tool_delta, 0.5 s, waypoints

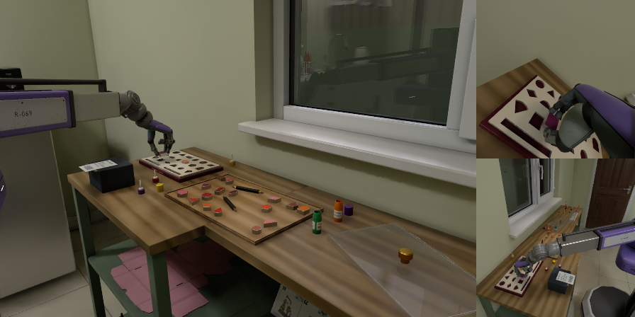R -297 368 1332, 3 100 2, 76 -3 64, 25, tips 15 25 122, 24 66 123, 6 66 123, -9 30 75, -18 32 67. Base. Camera 429, -1 29 96, 100 3 0

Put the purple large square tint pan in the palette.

R520499514500501500485t500503499i500498500m500499499r500500499l501500500 B500500500
